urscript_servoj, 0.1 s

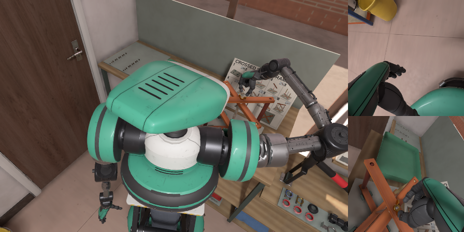R joints 115 81 -99 111 104 -70 -10, 436 -301 1171, -6 -6 -100, 76 64 -8, 10, tips 15 29 125, 15 64 125, 6 44 74, -10 40 66, -21 39 59. L joints -4 9 19 11 2 -17 91, -5 332 445, 5 -47 -88, 40 -80 45, 96, tips 15 12 123, 21 -106 124, 4 -106 125, -13 -107 122, -28 -104 102. Torso joints 355. Base. Camera -362 -20 1829, 66 4 -75, 13 -99 6
servoj([2.0007, 1.4210, -1.7212, 1.9419, 1.8103, -1.2215, -0.1780]) # right
rq_move(228) # right
set_thumb([0.015, 0.029, 0.125]) # right
set_index([0.015, 0.064, 0.125]) # right
set_middle([0.006, 0.044, 0.074]) # right
set_ring([-0.010, 0.040, 0.066]) # right
set_little([-0.021, 0.039, 0.059]) # right
servoj([-0.0757, 0.1512, 0.3270, 0.1909, 0.0413, -0.2951, 1.5798]) # left
rq_move(0) # left
set_thumb([0.015, 0.012, 0.123]) # left
set_index([0.021, -0.106, 0.124]) # left
set_middle([0.004, -0.106, 0.125]) # left
set_ring([-0.013, -0.107, 0.122]) # left
set_little([-0.028, -0.104, 0.102]) # left
set_torso([0.355])
set_base([0.000, 0.000, 0.0000])

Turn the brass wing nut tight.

servoj([1.9967, 1.3233, -1.7606, 1.7550, 2.1031, -1.3348, -0.7963]) # right
set_thumb([0.016, 0.029, 0.125]) # right
servoj([-0.0755, 0.1515, 0.3272, 0.1909, 0.0420, -0.2954, 1.5790]) # left
